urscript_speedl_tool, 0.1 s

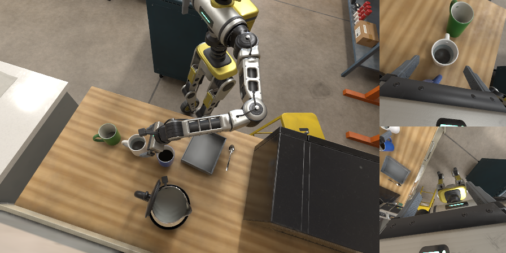R -5 424 688, 0 100 0, -47 0 88, 110. L -115 781 279, -57 82 8, 13 0 99, 109. Camera 912, 8 90 42, 100 -9 0

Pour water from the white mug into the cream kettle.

speedl(in_tool([0.000, 0.000, 0.000, 0.00, 0.00, 0.00]), a=5) # right
rq_move(0) # right
speedl(in_tool([0.001, 0.009, 0.101, 0.00, 0.00, 0.00]), a=5) # left
rq_move(1) # left
